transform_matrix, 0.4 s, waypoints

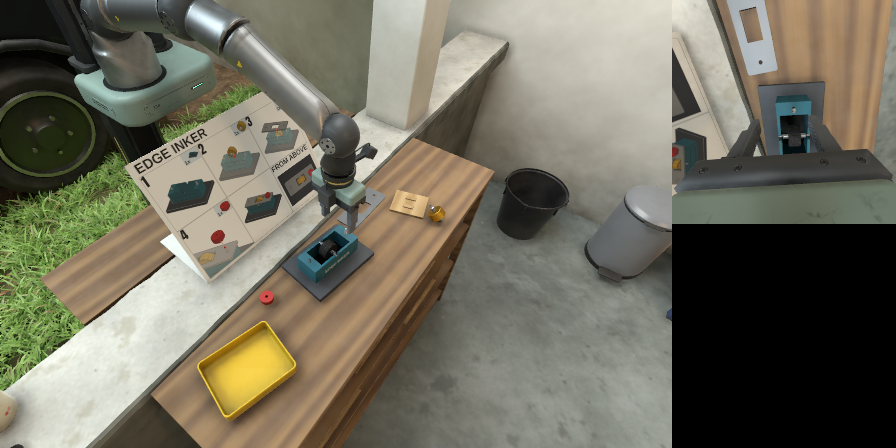R 743 -4 103, 0 0 -100, 99 -10 0, 66. Base. Camera 1079 -460 732, -40 53 -75, 80 60 0
matrix: 0.102 0.995 0.001 0.743 0.995 -0.102 0.004 -0.004 0.004 0.000 -1.000 0.103; gripper: 0.066
base: 0.000 0.000 0.000

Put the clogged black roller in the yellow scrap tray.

matrix: 0.136 0.991 0.003 0.752 0.991 -0.136 -0.002 -0.052 -0.001 0.003 -1.000 0.102
